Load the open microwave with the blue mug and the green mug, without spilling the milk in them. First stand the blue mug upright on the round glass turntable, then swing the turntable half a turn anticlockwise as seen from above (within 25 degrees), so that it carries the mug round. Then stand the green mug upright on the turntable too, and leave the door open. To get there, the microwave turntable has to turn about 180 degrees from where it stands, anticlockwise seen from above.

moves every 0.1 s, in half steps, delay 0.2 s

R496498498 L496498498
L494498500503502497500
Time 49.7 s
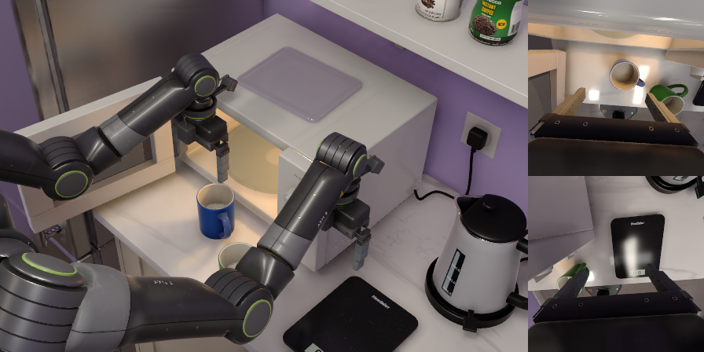C543 R530757474500600500572500430110e488728419 L468758528500600500572500430110e408729493

L492498500506508495500
L486496499510514491500
L480494499515520487500
L473500497518528484500
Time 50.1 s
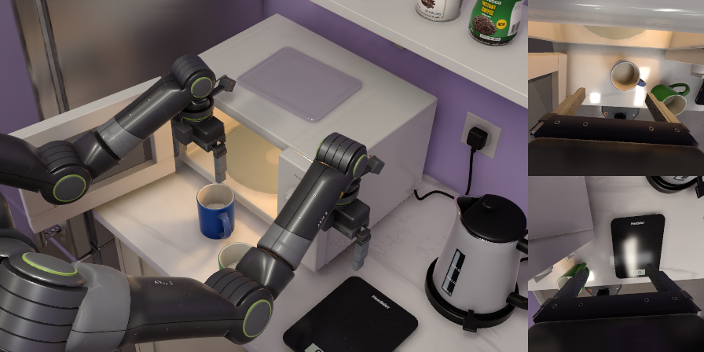C543 R530757474500600500572500430110e488728418 L467757528504600504568500426110e406732490

L469510495517536483497
L471528491513544478500
L471548486507554472496
L477562486506554468500
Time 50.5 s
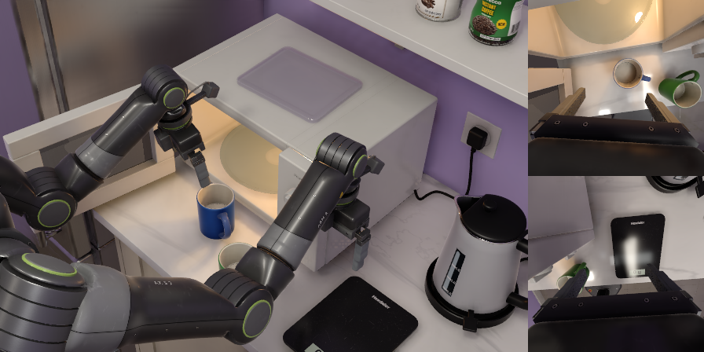C543 R530757474500600500572500430110e488728419 L461760527521597513546502411110e397743483

L484568488506544462500
L489562494508530461500
L494554500511518461500
L501546499508510461500
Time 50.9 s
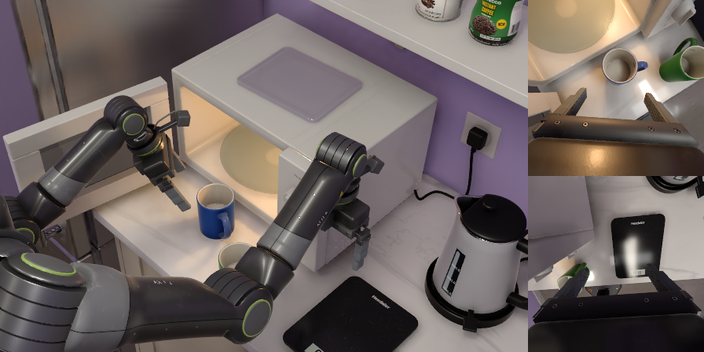C543 R530757474500600500572500430110e488728419 L458774525549587507514500401106e379754477

L507538496505504461500
R499498499 L510532496504502462500
L510526496502502463497
L507518496500500470500
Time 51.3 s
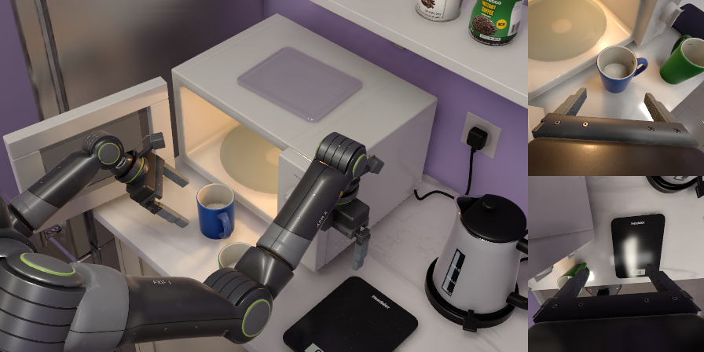C543 R530757474500600500572500430110e488728419 L459784524573568507509502400106e366759471

L506512497498498480500
L501504499499498487500
L499500499
hold
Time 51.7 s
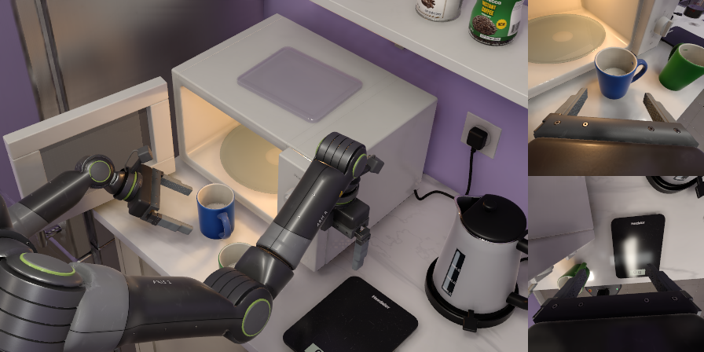C543 R530757474500600500572500430110e488727419 L461787524583555508509500400103e362760469

hold
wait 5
L497496497
hold
hold
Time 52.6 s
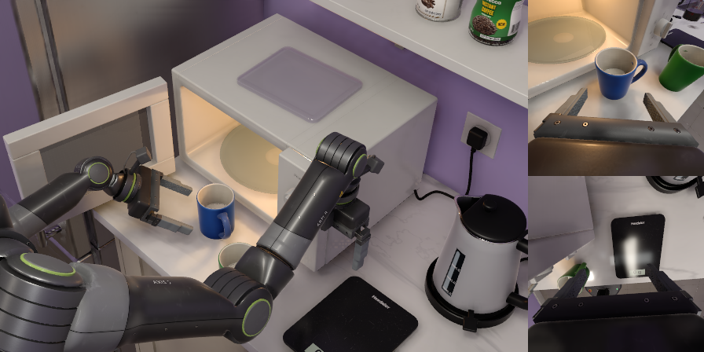C543 R530757474500600500572500430110e488728419 L461787524583555508510500400103e361760469

L501498499500502500500
L515498502500506500500
L531496505500508500500
L546492507500512497500
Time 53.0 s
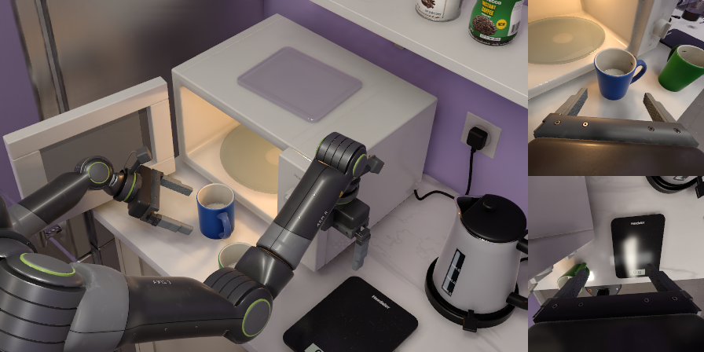C543 R530757474500600500572500430110e488728419 L462786524584555506507500400103e363760470

L554492506500514497500
L545498505500510497500
L534508502499506499500
L524516500500504500500
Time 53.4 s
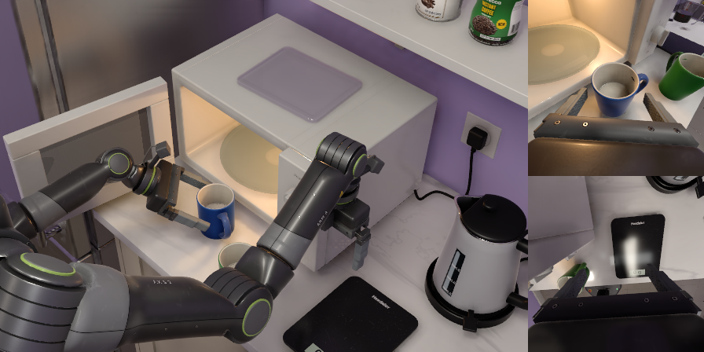C543 R530757474500600500572500430110e488727419 L473786526585553499499500400103e371757477

L514518498
L506510497
L501502499
hold
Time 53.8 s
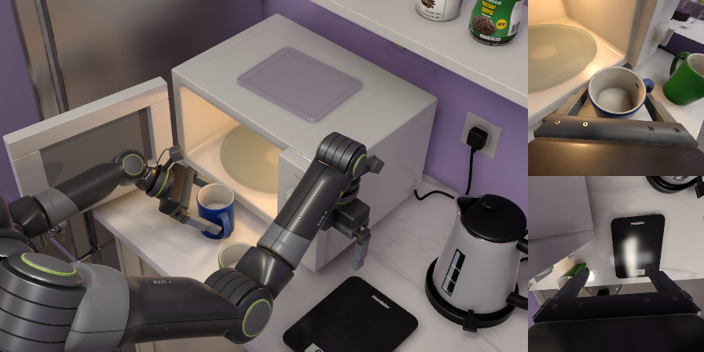C543 R530757474500600500572500430110e488728419 L477789526585553497497500400103e375755479

L497498500500500500460
L496498498500500500460
L497498497500500500460
hold
L499498499500500500464
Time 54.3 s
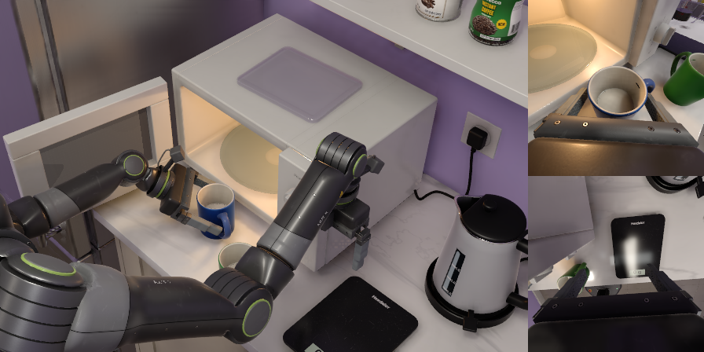C543 R530757474500600500572500430110e488728419 L477789526585553497497500400096e375755479

hold
hold
hold
L497496500
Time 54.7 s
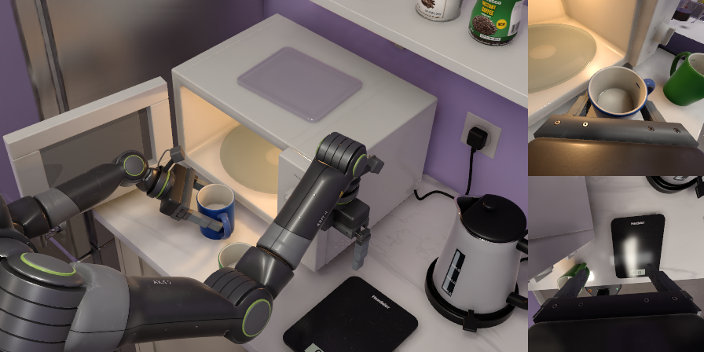C543 R530757474500600500572500430110e488728419 L477789526585553497497500400078e375755479

L497482500
L497462500
L499440499
L497428497
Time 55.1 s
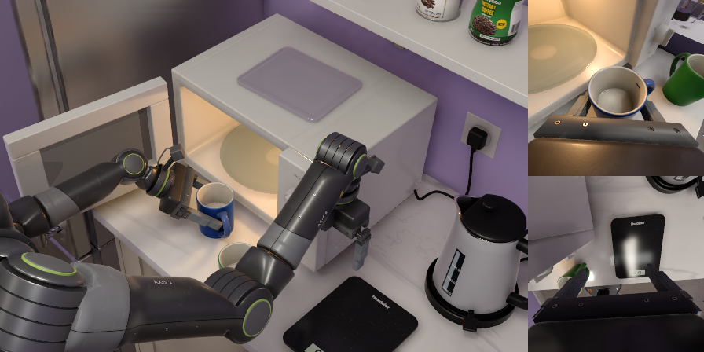C543 R530757474500600500572500430110e488728419 L477786526584554497497500400078e375755479

L497436497
L500456497
L499476499
hold
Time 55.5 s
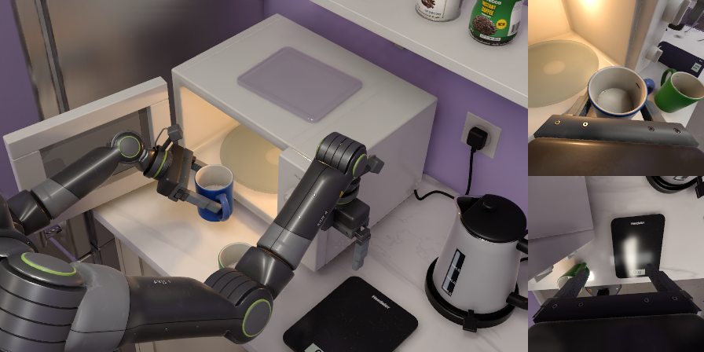C543 R530757474500600500572500430110e488728419 L477773526584554497497500400078e375755480

L499496499
hold
L500496500
L505496509501496499500
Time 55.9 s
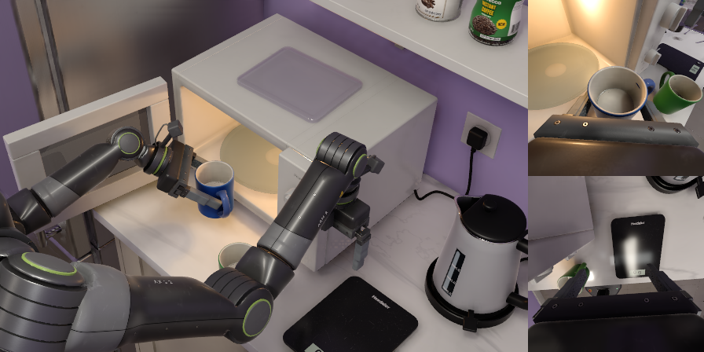C543 R530757474500600500572500430110e488728419 L477773526584553497497500400078e375755480

L514496522501488499500
L526494538499482499500
L534494550500476500500
L537494556500474500500
